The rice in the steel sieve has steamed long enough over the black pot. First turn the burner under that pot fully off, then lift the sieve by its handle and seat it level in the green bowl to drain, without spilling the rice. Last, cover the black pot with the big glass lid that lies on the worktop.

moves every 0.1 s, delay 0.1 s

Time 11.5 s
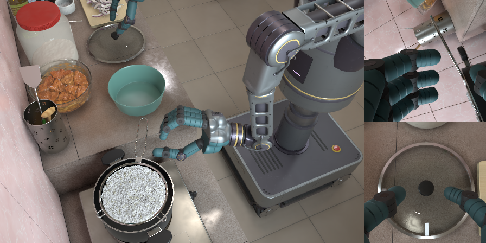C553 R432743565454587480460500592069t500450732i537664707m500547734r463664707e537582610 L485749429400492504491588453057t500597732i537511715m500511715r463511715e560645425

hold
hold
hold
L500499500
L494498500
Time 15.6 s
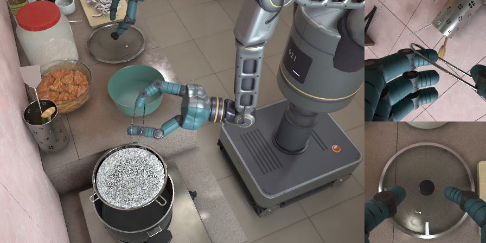C553 R432743565454587480460500592069t500450732i537664707m500547734r463664707e538582610 L466723437401491506490558419059t500598731i537507717m500511715r463511715e557619445

L502496500487500500500
hold
L501496500488500500500
hold
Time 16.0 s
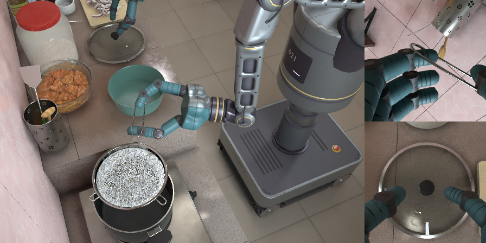C553 R432743565454587480460500592069t500450732i537664707m500547734r463664707e538582610 L466723437401492507490556418059t500598731i537507717m500511715r463511715e556618445

hold
hold
L502496499488500501500
L503495505
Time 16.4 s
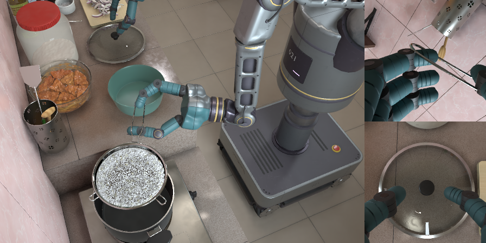C553 R432743565454587480460500592069t500450732i537664707m500547734r463664707e538582610 L466723437401492507490556418059t500598731i537507717m500511715r463511715e556618445

L504494514
L505491528489502500500
L506489540490503500500e496494521
L507488548490503500500e496494525
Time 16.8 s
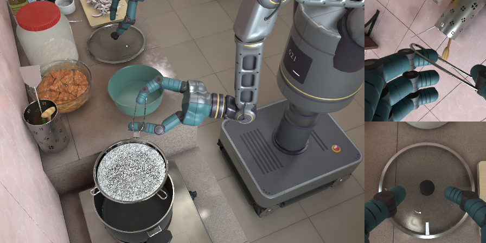C553 R432743565454587480460500592069t500450732i537664707m500547734r463664707e538582610 L467721445401492508489555417059t500598731i537507717m500511715r463511715e556616449

L508489549490504500500e495495530
L508489549489504500500e495496533
L507488548489504500500e496496533
L507489548489505500500e496497534
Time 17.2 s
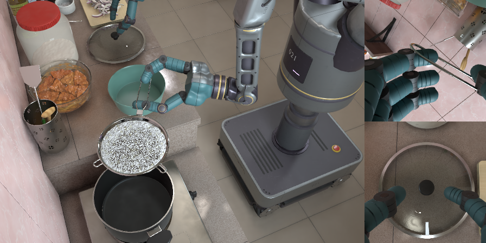C553 R432743565454587480460500592069t500450732i537664707m500547734r463664707e538581610 L470718466401492512486556418059t500598732i537507717m500511715r463511715e555612458

L508490548490505501500e497499533
L507490549490505501500e497499534
L506491549489504500500e498499534
L505489549489504501500e499498534
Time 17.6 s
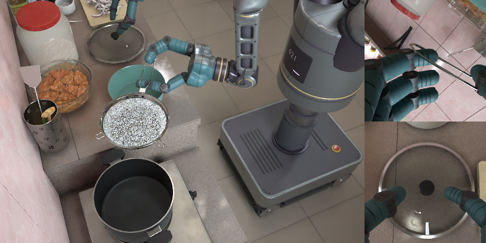C553 R432743565454587480460500592069t500450732i537664707m500547734r463664707e538581609 L473716487402492517481557420059t500598731i537507717m500511715r463511715e554610468

L506491548489505501500e500500535
L506492548489505500500e501501536
Re499507504 L504492549489505501500e501499536
L504493549489506501500e502501537
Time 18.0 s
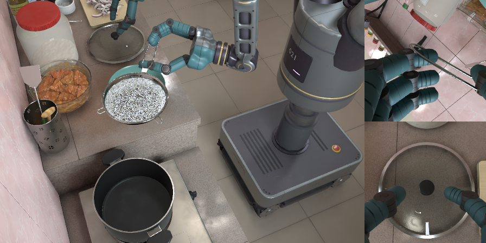C553 R432743565454587480460500592069t500450732i537664706m500547734r463664707e538581609 L474713508403492522478557421059t500598732i537507717m500511715r463511715e554609478

L504494549489505501500e503502537
L504492549489505501500e503500536
L505494549489505501500e505500536
L504493543489504501500e505499532
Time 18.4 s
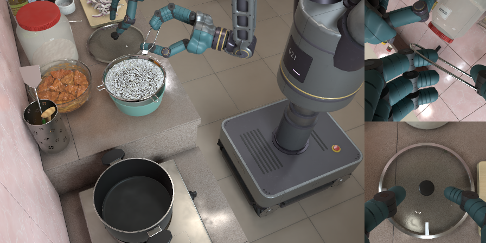C553 R432743565454587480460500592069t500450732i537664706m500547734r463664707e538581609 L475713530404492528473557422059t500598732i537507717m500511715r463511715e554609489

L504495534489504501500e506500528
L503493520489503501500e505499522
L503495508e505499516
Le503500513
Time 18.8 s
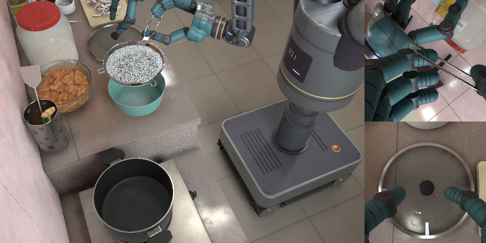C553 R432743565454587480460500592069t500450732i537664706m500547734r463664706e537581609 L476712542405492531470557424059t500598732i537507717m500511715r463511715e554609494

Le503502512
L501495499489501503500e502502513
hold
R502498500
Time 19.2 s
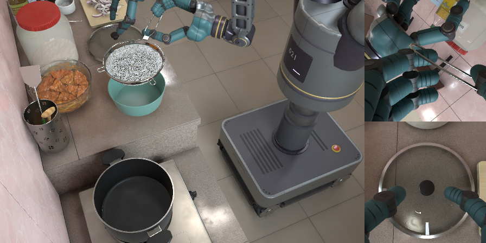C553 R432743565454587480460500592069t500450732i537664706m500547734r463664706e537581609 L476712543405493532470557424059t500598732i537507717m500511715r463511715e555608494

L502500499489500504500
L502506499
L502515499
L501522499
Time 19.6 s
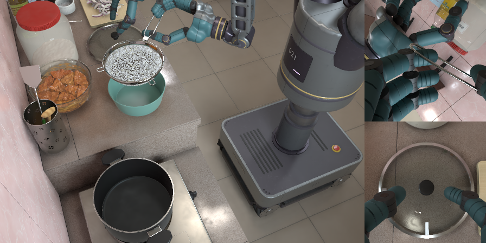C553 R432743565454587480460500592069t500450732i537664706m500547734r463664706e537581609 L476714543406492532469556423059t500598732i537507717m500511715r463511715e554610494

L502527499491500504500
L502528499
L502527499
L502524499
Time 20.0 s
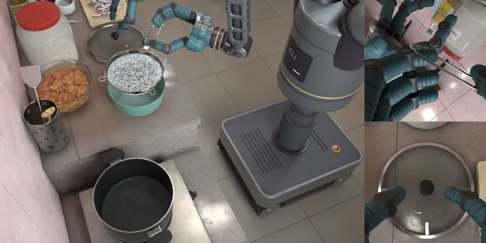C553 R432743565454587480460500592069t500450732i537664706m500547734r463664706e537581609 L476728542406490532469557424058t500598732i537507717m500511715r463511715e549627496

L502520499
L502514499
L502510499
L501508500
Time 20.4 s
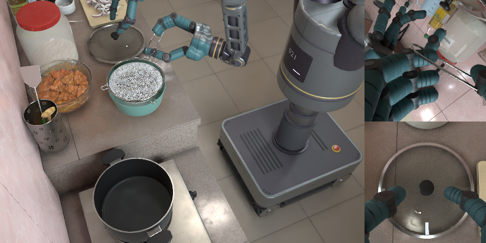C553 R432743565454587480460500592069t500450732i537664706m500547734r463664706e538581609 L476737542406490532469558425058t500598732i537507717m500511715r463511715e548636497

L501507499490500502500
L501502498493500501500
L501498496498500500500
L500494494503500498500
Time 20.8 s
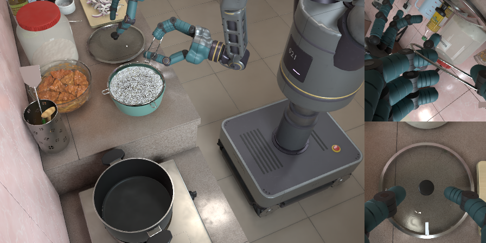C553 R432743565454587480460500592069t500450732i537664706m500547734r463664706e538581609 L476740542406491532469559426058t500598732i537507717m500511715r463511715e548639496

L499494493508500496500t500504500i500506496
L499494492511501496500t500511499i500507495
L499495492514501496500t500515497i500507494
L500497491526501493500t500515497i500501500
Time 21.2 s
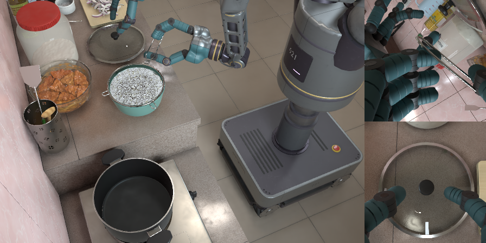C553 R432743565454587480460500592069t500450732i537664706m500547734r463664706e537581609 L475738539405492529474574438061t500600732i537514713m500511715r463511715e547637487

L500498493522500493500t500509498i500497502
L501499495510501497500t500495501i500496503
Lt500489502i500497502
L502499500t500488502
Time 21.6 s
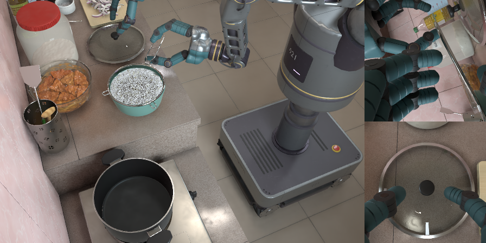C553 R432743565454587480460500592069t500450732i537664706m500547734r463664706e537581609 L474738537404492527481589458069t500608730i537513714m500511715r463511715e547639479

hold
hold
R500504499t500503500m500498500 L512498496
R499512500t500505500m500495500 L524498494
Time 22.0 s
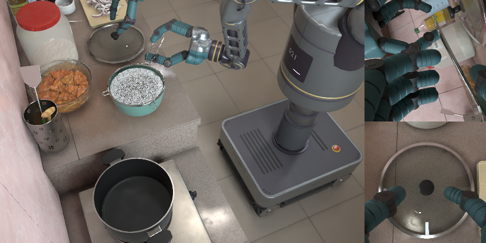C553 R432743565454587480460500592069t500450732i537664706m500547734r463664706e537582609 L475738537404492528480588457058t500597732i537512715m500511715r463511715e547639479

R498522500t500505500 L533498492
R497526500t500505500m500495500 L536496490
R497526499t500505500m500495500 L534491483499499498500
R496521499t500505500m500496500 L529484476498499496500
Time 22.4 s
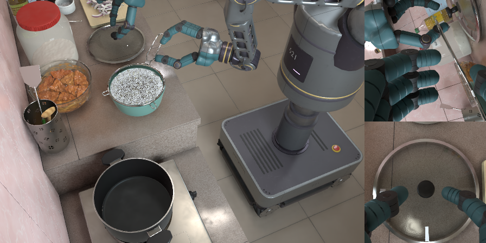C553 R431752565455587479459501591059t500455732i537664706m500542734r463664706e532587605 L486738534404493528481588457058t500597732i537512715m500511715r463511715e547639478

R497514499t500505500m500496500 L524477469498500493500
R499509499t500505500m500496500 L520473465498500492500
R500504499t500505500m500497501 L515475469498500493500
Rt500505500m500497501 L511482477498500495500
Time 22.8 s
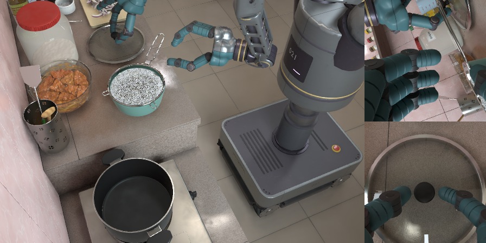C553 R429759565454586479459500591047t500461732i537664706m500536734r463664706e527590598 L498729520404505528491588454058t500597732i537512715m500511715r463511715e551618467

Rt500505500m500496501 L505491488
Rt500505500
Rt500506500m500495500
Rm500495500
